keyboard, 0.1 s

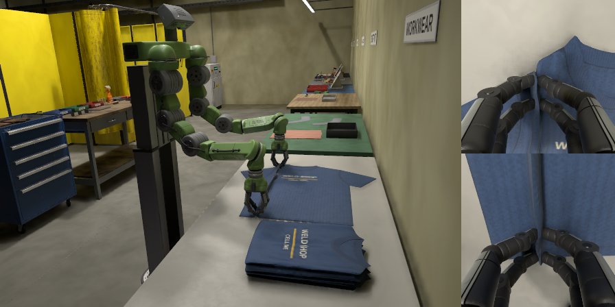R 76 626 1304, 0 100 0, 96 0 -29, 1, tips 18 -5 146, 18 12 147, -18 10 147, -18 -7 147. L 248 626 1878, -1 100 0, 96 0 -28, 1, tips 18 6 146, 18 -11 147, -18 -9 147, -18 7 147. Base. Camera 1448, -1 28 96, 100 5 0

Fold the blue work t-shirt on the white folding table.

R> d1 r6 x1 L> d1 r6 x1
